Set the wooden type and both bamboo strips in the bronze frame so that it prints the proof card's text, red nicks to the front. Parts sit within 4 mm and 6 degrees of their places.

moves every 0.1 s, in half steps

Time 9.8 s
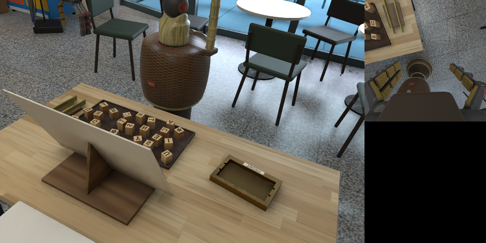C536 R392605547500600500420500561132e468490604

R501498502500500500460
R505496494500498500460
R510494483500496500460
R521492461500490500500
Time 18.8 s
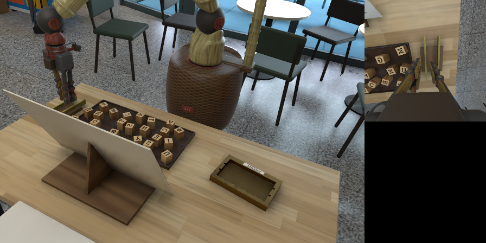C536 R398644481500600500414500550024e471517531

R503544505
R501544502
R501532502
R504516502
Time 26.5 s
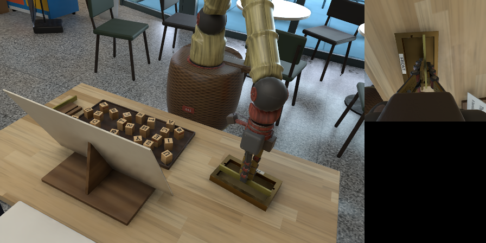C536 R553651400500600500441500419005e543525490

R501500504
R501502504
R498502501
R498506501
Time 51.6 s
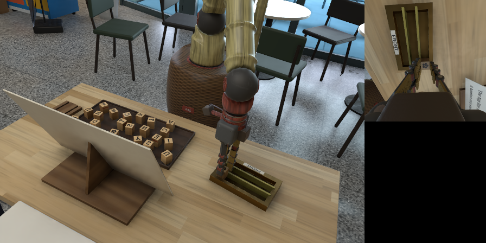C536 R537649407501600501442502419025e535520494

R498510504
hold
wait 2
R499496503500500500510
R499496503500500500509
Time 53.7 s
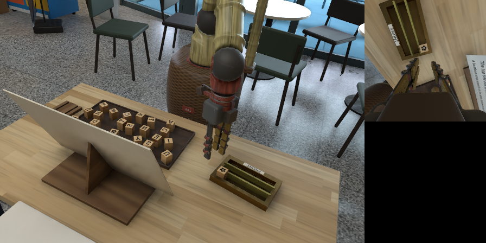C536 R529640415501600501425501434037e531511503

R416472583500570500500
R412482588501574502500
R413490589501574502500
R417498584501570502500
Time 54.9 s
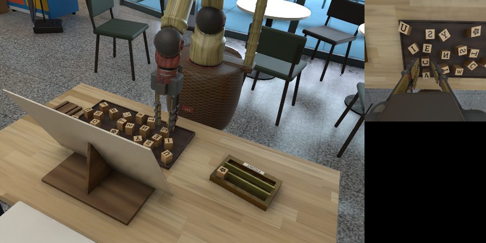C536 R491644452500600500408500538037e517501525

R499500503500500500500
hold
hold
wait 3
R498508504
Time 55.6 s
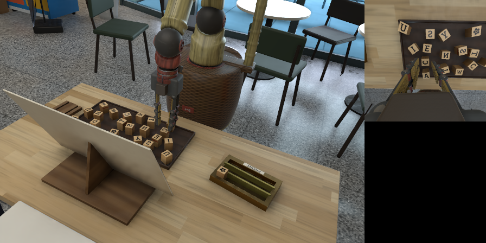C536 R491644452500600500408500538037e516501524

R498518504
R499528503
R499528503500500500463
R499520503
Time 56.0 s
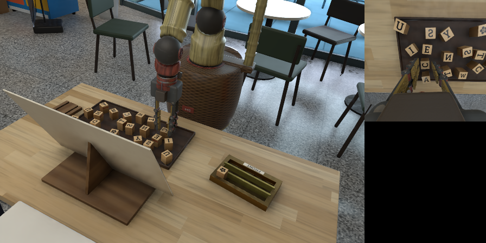C536 R491650452500600500408500538037e515504521

R499510503
hold
hold
R499496503
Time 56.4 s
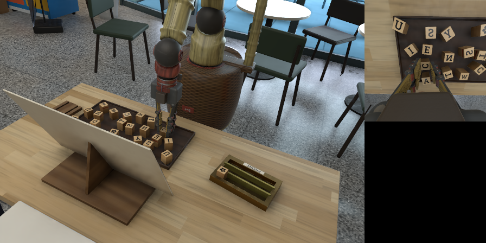C536 R491651452500600500408500538026e515505520

hold
hold
hold
R499484503
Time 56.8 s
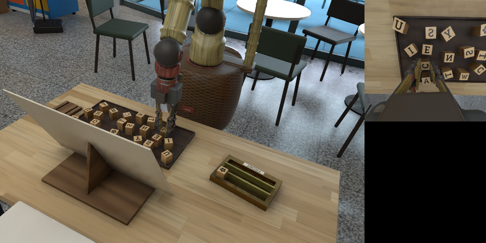C536 R491651452500600500408500538025e515505520

R499470503
R499450503
R501438502500498500500
R510442490500492500500
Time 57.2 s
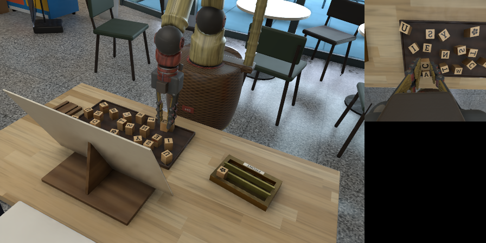C536 R492641452500600499407500537025e517500526

R524458478500482500500
R544468458500466500500
R563472439500452500500
R578478424500440500500
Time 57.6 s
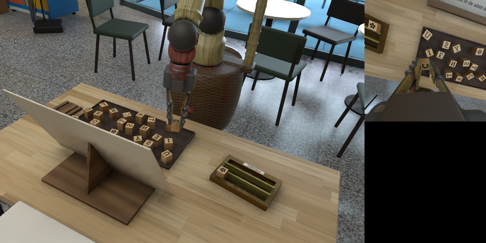C536 R503634441499600500400499509025e521499524

R591484417499434498500
R593488413499430498500
R593494413499430498500
R590502416499432498500
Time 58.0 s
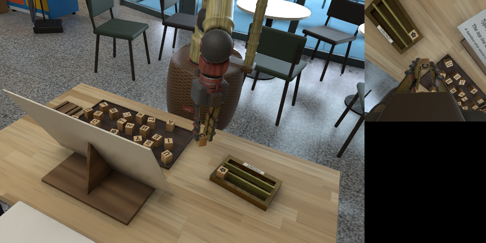C536 R521633424499600501407499464025e529505512

R583508420498436497500
R573512430498444497500
R562514442498452497500
R550516456496462498500
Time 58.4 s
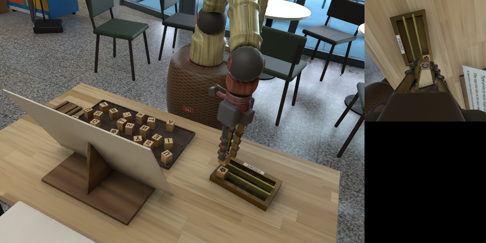C536 R539637407500600501433501426025e535513500

R536518468497472499500
R521516481499482498500
R508512490499492498500
R502504499
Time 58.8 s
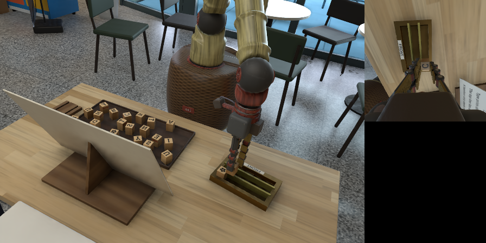C536 R543641403500600501442501419025e538518495

hold
hold
hold
R498498501
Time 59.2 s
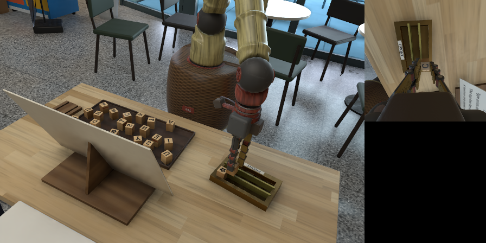C536 R543640403500600500442500419025e538518495

hold
hold
hold
R499500503
R499508503
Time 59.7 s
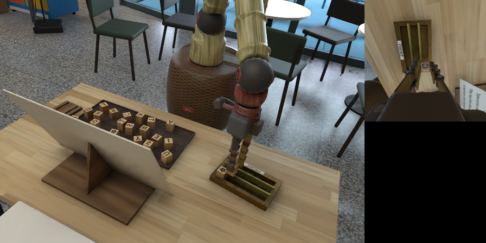C536 R543641403500600500441500419025e538518495

R498514501
R498518501
R498518504
R499516506
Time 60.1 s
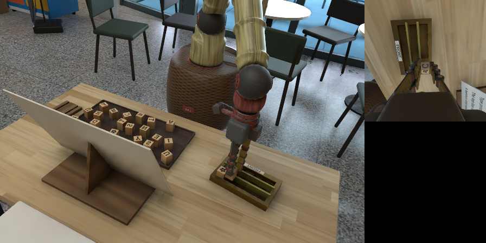C536 R543645402500600500441501419025e538520493

R499514503
R499512503
R498512504
R498512504
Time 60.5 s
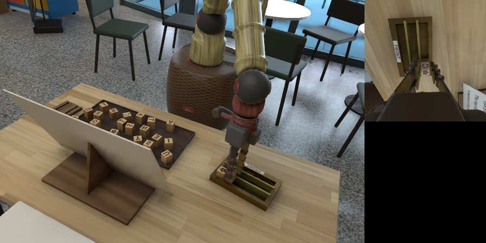C536 R543648403500600500441500419025e538521492

R496518505
R495518503
R498502501
hold
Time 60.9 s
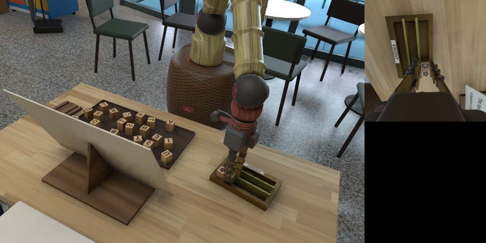C536 R543651403500600501441501419025e538523491

hold
R498498501500500500510
R498498501500500500509e499516498
Re499516496
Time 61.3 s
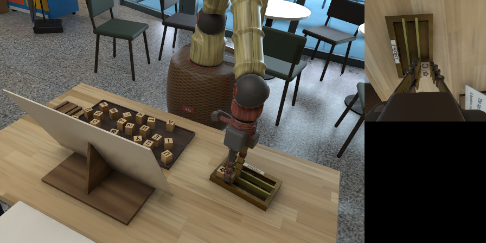C536 R543651403500600501441501419025e538523491

hold
hold
hold
hold
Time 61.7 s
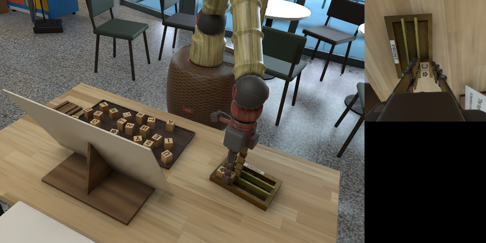C536 R543652403500600501441501419034e538524492

hold
hold
hold
R499484503
R498470504499502498503
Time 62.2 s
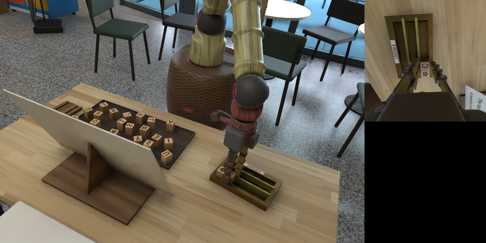C536 R543651403500600501441501419034e538523492

R488458511499514498500
R476454522500530500500
R460456533501554502500
R446462542501574502500
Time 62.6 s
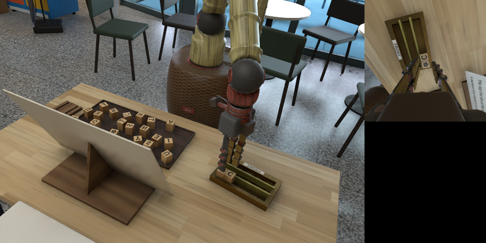C536 R538642406500600500424500435037e535517498

R437470549500588500500
R432474552500594500500
R431480555501598502500
R433486554503598501500
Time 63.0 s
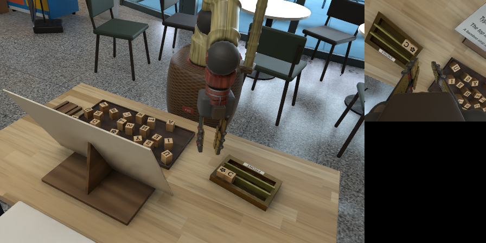C536 R523637417500600499400500498037e529510507

R433492551503596501500
R432496552501596502500
R433500554501596502500
R434506553500594500500
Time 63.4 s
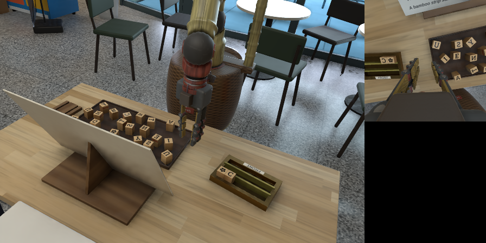C536 R511636427500600500419500558037e523506514

R440510547500584500500
R448514541501572502500
R460518533501558502500
R469520526501544502500
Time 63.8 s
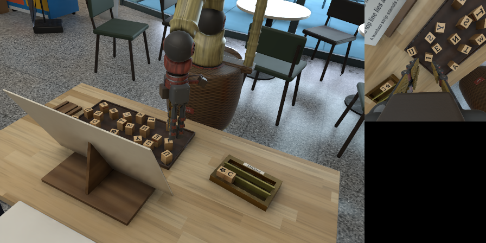C536 R498640436500600500466500594037e519505517

R481516515501526502500
R491512508500512500500
R496506505500504500500
hold
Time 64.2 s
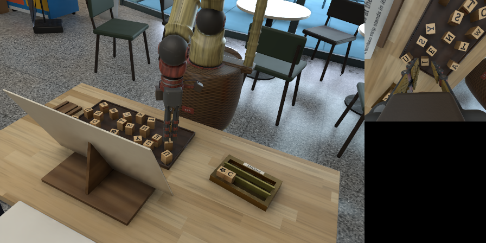C536 R495644439500600500483500599037e517506516

R499498503
hold
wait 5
R501506502
R500518500
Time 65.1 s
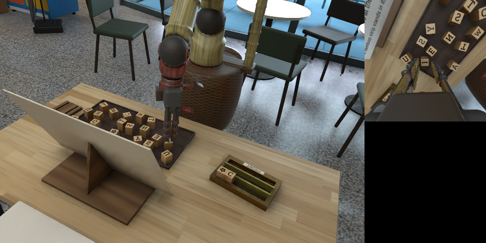C536 R495644439500600500483500598037e517506516

R500528500
R498528501498502501463
R499520503
R499510503
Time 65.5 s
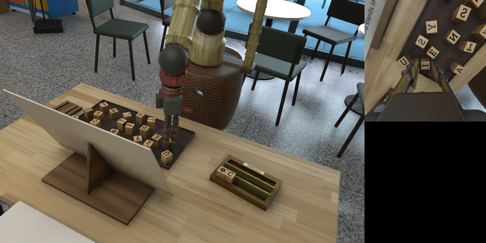C536 R495651438499600500484500599037e517509513

hold
hold
R499496503
hold
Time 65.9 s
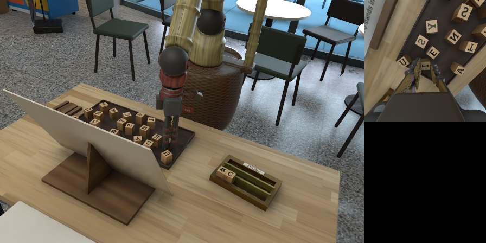C536 R495651438499600500484500599026e517509513

hold
hold
R499482503
R499466503
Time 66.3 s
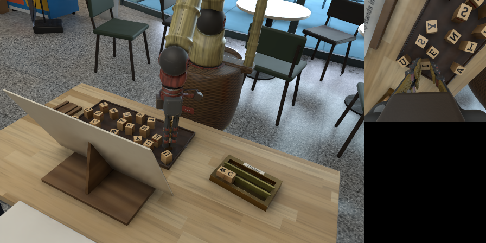C536 R495650438499600500484500599025e517509513

R499446503
R501436502
R516442491502506499500
R535456476502516499500
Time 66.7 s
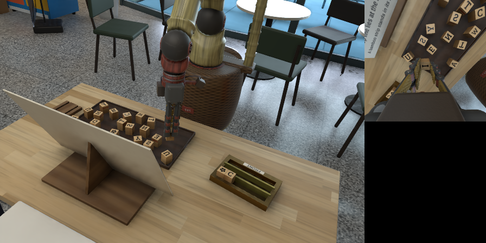C536 R496640438499600499484501599025e519504518

R561468455502528499500
R586472438500536500500
R601480428500542500500
R606486424499544498500
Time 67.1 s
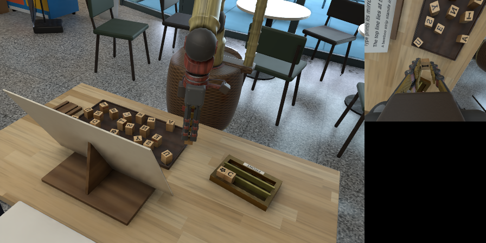C536 R511634427499600501507499600025e526506512

R607494423499546498500
R606500424497546499500
R596510431496542498500
R581516441496536498500
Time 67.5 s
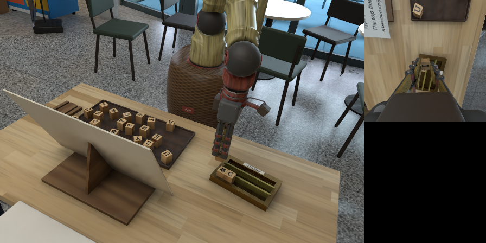C536 R537634408499600501543499590025e535514500

R563518454496528498500
R548518467499522498500
R528516481499514498500
R513514491
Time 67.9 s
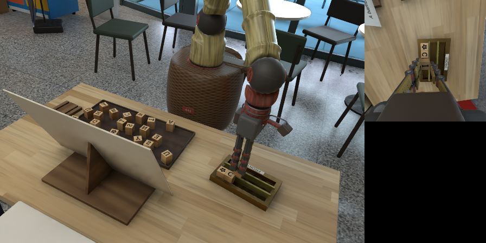C536 R548639399499600501558500582025e541520493

hold
hold
hold
hold
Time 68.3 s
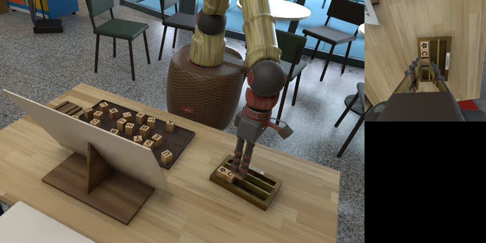C536 R549640399500600500558500582025e541521493

hold
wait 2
R498504501498502501500
R498510501
R498516501
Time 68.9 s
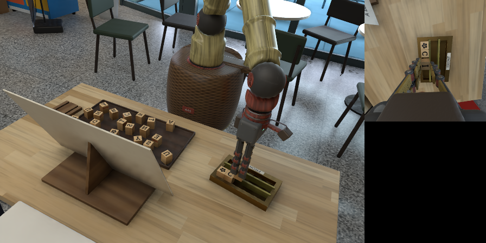C536 R548641399499600500558500581025e541522492

R498516501
R499518503
R499516503
R498514504
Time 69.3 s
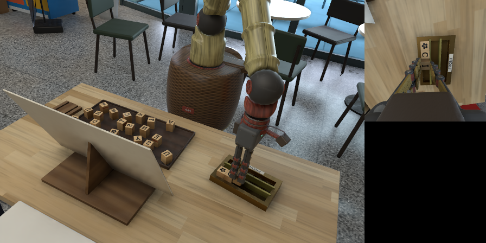C536 R548646399499600500558500581025e541524491

R498512504
R498512504
R498514504
R498518504
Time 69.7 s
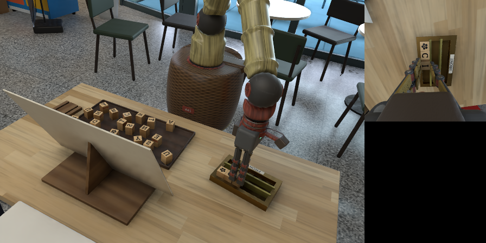C536 R548648399499600499558501581025e541525490

R495522503
R497516502
hold
hold
